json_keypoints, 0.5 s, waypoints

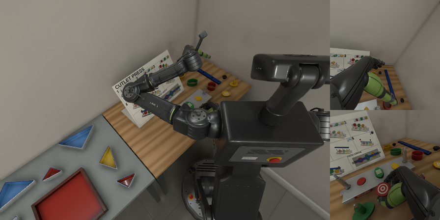R 288 160 46, -5 73 -68, 100 8 0, 27, tips 15 17 124, 15 74 125, 6 44 64, -9 41 58, -21 40 52. L 452 190 356, 60 -60 -53, -69 -73 4, 96, tips 15 12 123, 21 -106 124, 4 -106 125, -13 -107 122, -28 -104 102. Base. Camera -287 291 886, 58 8 -81, 6 -100 -6
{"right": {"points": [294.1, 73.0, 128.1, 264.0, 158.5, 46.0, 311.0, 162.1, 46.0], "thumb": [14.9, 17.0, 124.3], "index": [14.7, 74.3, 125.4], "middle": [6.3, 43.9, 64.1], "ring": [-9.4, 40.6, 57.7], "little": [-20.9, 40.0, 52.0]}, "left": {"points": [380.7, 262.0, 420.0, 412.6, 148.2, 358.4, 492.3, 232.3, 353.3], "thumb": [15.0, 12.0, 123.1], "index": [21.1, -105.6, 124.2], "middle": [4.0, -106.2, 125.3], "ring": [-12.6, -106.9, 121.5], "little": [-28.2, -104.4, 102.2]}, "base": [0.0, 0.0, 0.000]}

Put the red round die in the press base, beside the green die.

{"right": {"points": [307.8, 175.5, 134.1, 285.4, 261.4, 51.9, 317.5, 263.9, 52.0], "thumb": [15.6, 30.0, 122.4], "index": [16.4, 61.7, 123.1], "middle": [6.3, 44.9, 62.5], "ring": [-10.4, 41.5, 56.8], "little": [-21.3, 41.7, 50.4]}, "left": {"points": [380.7, 263.2, 419.6, 412.6, 149.4, 357.9, 492.3, 233.5, 353.0]}, "base": [-0.1, -0.1, 0.000]}
